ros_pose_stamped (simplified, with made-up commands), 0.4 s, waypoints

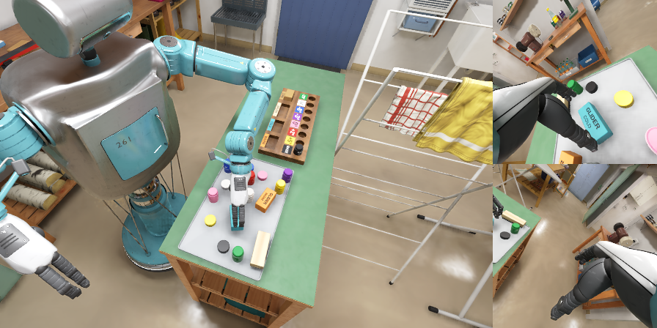R 368 -330 308, 0 0 -100, 100 0 0, 96, tips 15 -12 123, 21 106 124, 4 106 125. L 484 58 86, 0 0 -100, -67 74 0, 93, tips 15 7 125, 24 -101 126, 7 -101 125. Base. Camera 710 -257 797, -34 53 -78, 81 58 4
right_pose: {position: {x: 0.3683, y: -0.3303, z: 0.3078}, orientation: {x: 0.707, y: 0.707, z: 0.000, w: 0.000}}
right_gripper: {position: 0.0960}
right_thumb: {thumb_x: 0.0150, thumb_y: -0.0120, thumb_z: 0.1231}
right_index: {index_x: 0.0212, index_y: 0.1056, index_z: 0.1243}
right_middle: {middle_x: 0.0040, middle_y: 0.1063, middle_z: 0.1253}
left_pose: {position: {x: 0.4840, y: 0.0578, z: 0.0856}, orientation: {x: 0.358, y: -0.934, z: 0.000, w: 0.000}}
left_gripper: {position: 0.0931}
left_thumb: {thumb_x: 0.0150, thumb_y: 0.0071, thumb_z: 0.1245}
left_index: {index_x: 0.0239, index_y: -0.1010, index_z: 0.1256}
left_middle: {middle_x: 0.0066, middle_y: -0.1010, middle_z: 0.1251}
base: {forward: 0.0000, left: 0.0000, turn_left: 0.000}

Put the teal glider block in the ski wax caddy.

right_pose: {position: {x: 0.3689, y: -0.3304, z: 0.3074}, orientation: {x: 0.707, y: 0.707, z: 0.000, w: 0.000}}
left_pose: {position: {x: 0.4838, y: 0.0584, z: 0.0425}, orientation: {x: 0.358, y: -0.934, z: 0.000, w: -0.002}}
left_gripper: {position: 0.0867}
left_thumb: {thumb_x: 0.0150, thumb_y: 0.0031, thumb_z: 0.1245}
left_index: {index_x: 0.0239, index_y: -0.0970, index_z: 0.1256}
left_middle: {middle_x: 0.0066, middle_y: -0.0960, middle_z: 0.1251}
base: {forward: -0.0002, left: 0.0000, turn_left: 0.000}
